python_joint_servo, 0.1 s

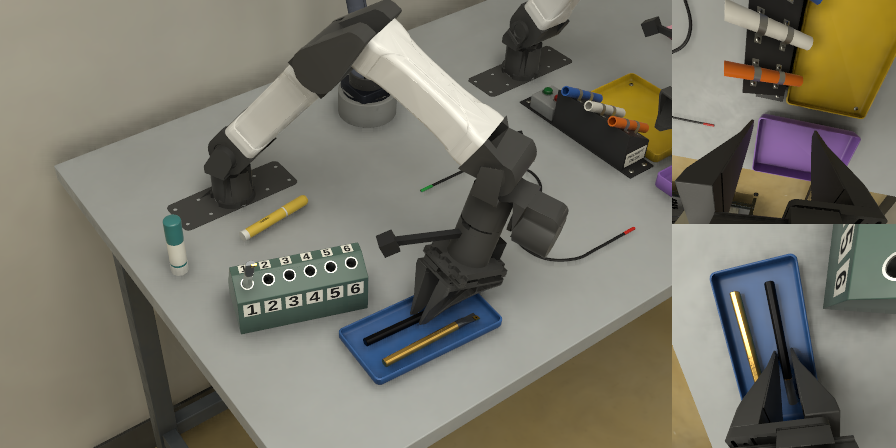R joints 24 39 82 69 106 -61, 432 -226 18, -3 -31 -95, -100 6 1, 18. L joints 0 30 73 83 87 -1, 397 292 102, -9 -6 -99, 0 100 -6, 75. Camera 1081 -802 959, -61 42 -67, 57 82 -1
right.servo_j([0.418, 0.674, 1.428, 1.196, 1.846, -1.067])
right.gripper.move(0.018)
left.servo_j([-0.003, 0.516, 1.268, 1.444, 1.512, -0.013])
left.gripper.move(0.075)

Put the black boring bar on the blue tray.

right.servo_j([0.418, 0.674, 1.428, 1.197, 1.846, -1.067])
right.gripper.move(0.024)
